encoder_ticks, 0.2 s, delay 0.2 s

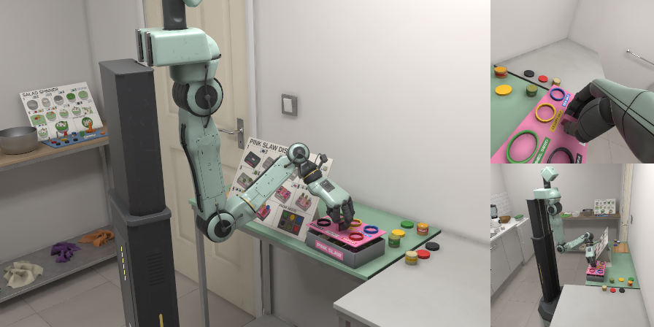R joints -3 -1 126 -38 -102 69, 509 -96 108, 22 0 -97, 21 -98 5, 8, tips 19 42 148, 31 69 150, 8 69 149, -13 52 67. Torso joints 701. Base. Camera -447 -1449 891, 39 86 -33, 90 -43 -4
2011,2038,3477,1616,891,2834,8,19,42,148,31,69,150,8,69,149,-13,52,67,701,0,0,2048

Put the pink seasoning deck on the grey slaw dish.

2013,2042,3476,1622,884,2830,0,22,66,139,29,57,145,7,59,145,-13,52,67,702,0,0,2048
